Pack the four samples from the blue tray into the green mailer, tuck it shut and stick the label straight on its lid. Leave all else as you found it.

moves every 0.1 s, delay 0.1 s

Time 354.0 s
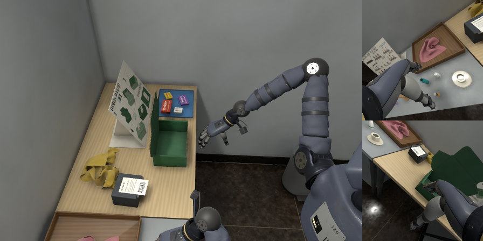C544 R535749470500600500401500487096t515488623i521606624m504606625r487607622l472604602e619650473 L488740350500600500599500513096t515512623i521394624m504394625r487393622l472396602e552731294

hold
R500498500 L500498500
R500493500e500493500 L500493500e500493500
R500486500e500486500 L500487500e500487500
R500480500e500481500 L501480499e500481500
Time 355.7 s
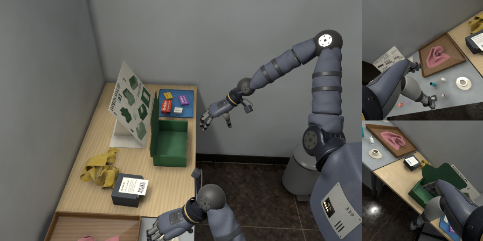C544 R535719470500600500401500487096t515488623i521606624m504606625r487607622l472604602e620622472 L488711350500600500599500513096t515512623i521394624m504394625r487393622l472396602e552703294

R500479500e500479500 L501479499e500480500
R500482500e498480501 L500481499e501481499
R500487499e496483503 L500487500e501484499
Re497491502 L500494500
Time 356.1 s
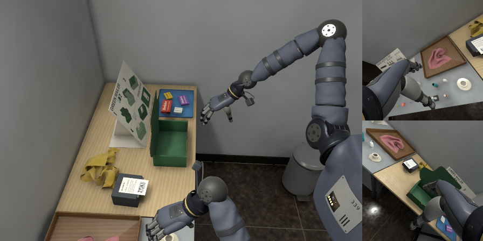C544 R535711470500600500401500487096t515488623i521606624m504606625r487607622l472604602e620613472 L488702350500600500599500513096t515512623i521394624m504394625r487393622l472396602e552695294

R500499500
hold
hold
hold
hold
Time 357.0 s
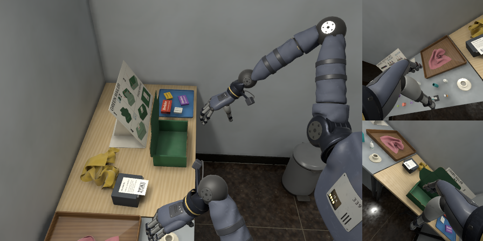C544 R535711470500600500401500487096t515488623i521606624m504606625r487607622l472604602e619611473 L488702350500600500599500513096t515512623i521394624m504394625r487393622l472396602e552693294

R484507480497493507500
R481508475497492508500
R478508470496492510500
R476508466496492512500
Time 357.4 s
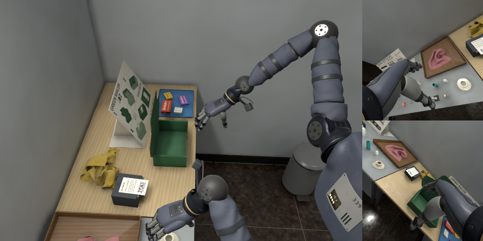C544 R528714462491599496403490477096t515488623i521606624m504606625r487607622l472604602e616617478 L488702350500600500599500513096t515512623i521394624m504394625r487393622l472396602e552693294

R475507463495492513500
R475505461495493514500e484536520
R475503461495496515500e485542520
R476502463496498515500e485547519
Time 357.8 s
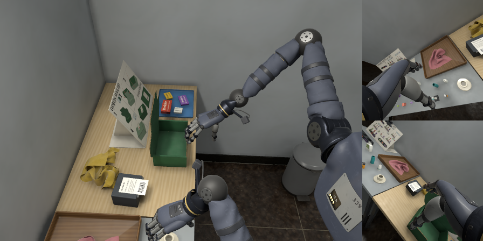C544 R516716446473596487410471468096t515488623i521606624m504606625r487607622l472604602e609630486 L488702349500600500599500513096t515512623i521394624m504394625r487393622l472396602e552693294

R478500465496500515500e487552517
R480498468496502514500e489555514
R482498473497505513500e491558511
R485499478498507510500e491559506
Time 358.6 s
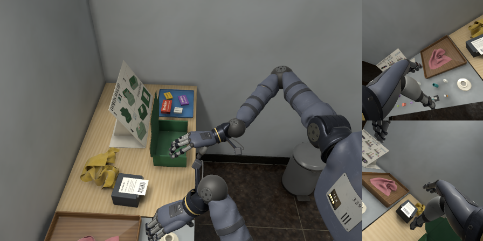C544 R500716424443581487421441481096t515488623i521606624m504606625r487607622l472604602e600676494 L488701350500600500599500513096t515512623i521394624m504394625r487393622l472396602e552692294

R504512500501510495500e506557486
R509517502501509492500e509553483
R513519503502508490500e510550480
R515520503502506489500e512546478
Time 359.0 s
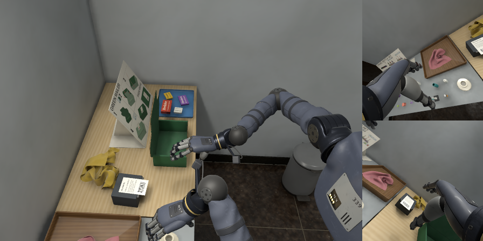C544 R502722424448585496415448493096t515488623i521606624m504606625r487607622l472604602e603700488 L488702350500600500599500513096t515512623i521394624m504394625r487393622l472396602e552693294

R517520502501504488500e512541477
R519519501501502488500e512537476
R519519500501501488500e512532477
R518517500500500489500e511527478
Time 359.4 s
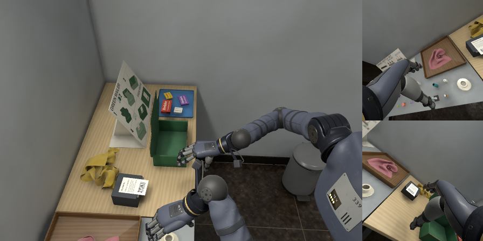C544 R510731426463593500407463498096t515488623i521606624m504606625r487607622l472604602e608718479 L488702350500600500599500513096t515512623i521394624m504394625r487393622l472396602e552693294

R518515499500500490500e510522481
R516513499500499491500e509518483
R513510499500498493500e507514486
R510508499500499495500e506510489
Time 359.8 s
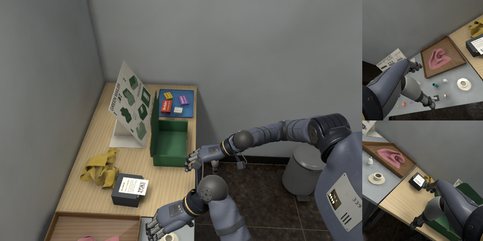C544 R518738425477597500403477497096t515488623i521606624m504606625r487607622l472604602e613728470 L488702350500600500599500513096t515512623i521394624m504394625r487393622l472396602e552692294

R507505499500499496500e503506493
hold
R501500500
hold
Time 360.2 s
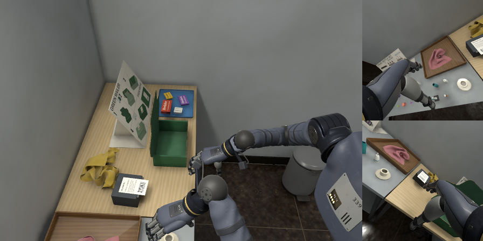C544 R521740425483598499402483495096t515488623i521606624m504606625r487607622l472604602e614731467 L488702350500600500599500513096t515512623i521394624m504394625r487393622l472396602e552692294

R500500500
hold
B500500499
B500500494
B500500487
B500500479
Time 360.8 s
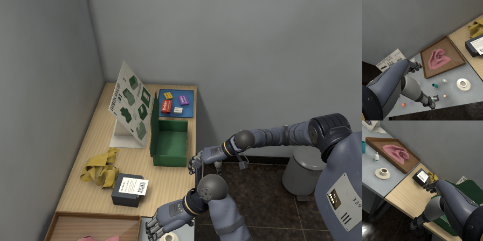C544 R522740426483598499402483496096t515488623i521606624m504606625r487607622l472604602e615731467 L488702351500600500599500512096t515512623i521394624m504394625r487393622l472396602e552693294

R501500501 B500500472
L500500502 B500500465
B500500459
B500500453
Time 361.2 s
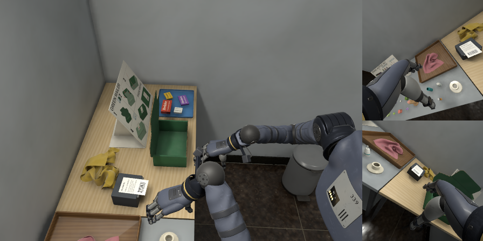C544 R528740436483598501402483505096t515488623i521606624m504606625r487607622l472604602e624731469 L488702365500600500600500503096t515512623i521394624m504394625r487393622l472396602e547693302

R501500501500501500500 B500500446
B500500441
B500500436
L501500501 B500500431
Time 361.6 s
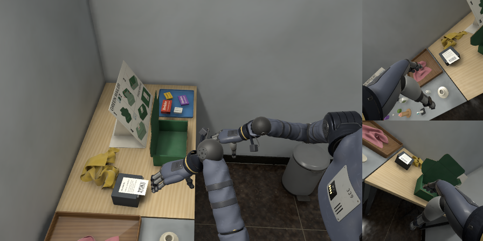C544 R542740454483598504404483522096t515488623i521606624m504606625r487607622l472604602e641731470 L491702389500600500599500487096t515512623i521394624m504394625r487393622l472396602e539692317

B500500426
B500500423
B500500420
L501499500 B500500418
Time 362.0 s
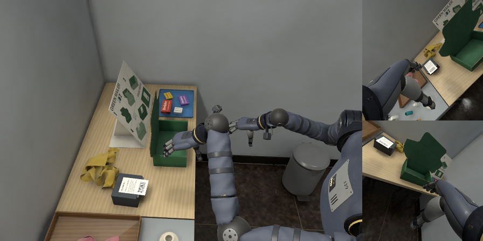C544 R565740473484598507411483542096t515488623i521606624m504606625r487607622l472604602e664731467 L501702422500600500594500466096t515512623i521394624m504394625r487393622l472396602e532692340

B500500416
B500500414
B500500413
R501500500 B500500414
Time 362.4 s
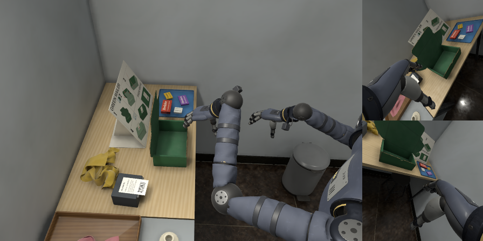C544 R596740488487598511424483563096t515488623i521606624m504606625r487607622l472604602e690731458 L521702455500600500582500443096t515512623i521394624m504394625r487393622l472396602e531692367

B500500415
B500500415
B500500417
B500500419
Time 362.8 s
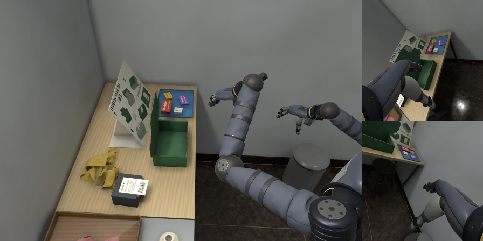C544 R629740495490598514443483580096t515488623i521606624m504606625r487607622l472604602e713731443 L548702481500600500566500425096t515512623i521394624m504394625r487393622l472396602e536692394

B500500423
B500500426
R499499500 B500500431
B500500436
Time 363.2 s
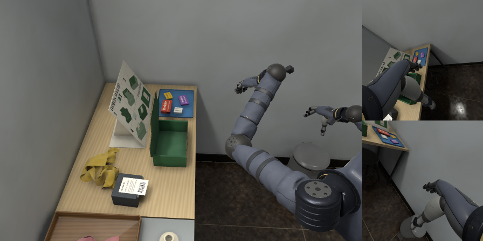C544 R660740494493598516462483591096t515488623i521606624m504606625r487607622l472604602e730731424 L578702499500600500547500412096t515512623i521394624m504394625r487393622l472396602e547692417

B500500441
L499500500 B500500446
B500500452
L499500499 B500500459
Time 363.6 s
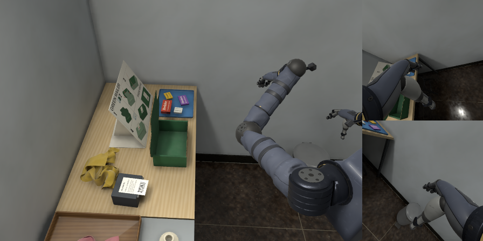C544 R683740489496598517478483596096t515488623i521606624m504606625r487607622l472604602e740731407 L603702508500600500531500405096t515512623i521394624m504394625r487393622l472396602e558692433

L498500499 B500500465
R498500500 B500500472
B500500479
L499500500 B500500487
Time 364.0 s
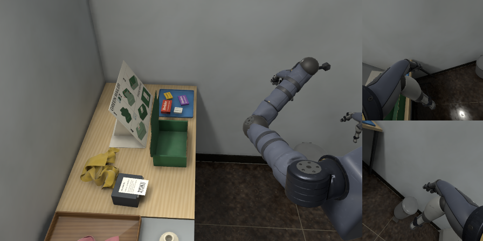C544 R695740485498598517487483598096t515488623i521606624m504606625r487607622l472604602e745731396 L617702510500600500522500402096t515512623i521394624m504394625r487393622l472396602e566692442

L498500500 B500500494
R499499500500499500500 B504500499
B512500500
B523500501
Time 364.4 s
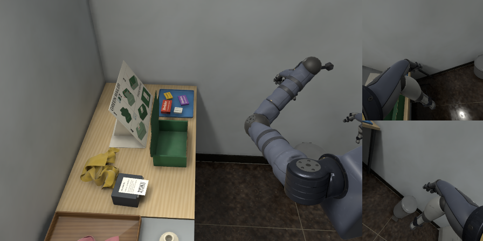C544 R697740484498598517488482598096t515488623i521606624m504606625r487607622l472604602e745731394 L619701511500600500520500402096t515512623i521394624m504394625r487393622l472396602e568693444

B533500501
B542500501
B550500501
B557500501
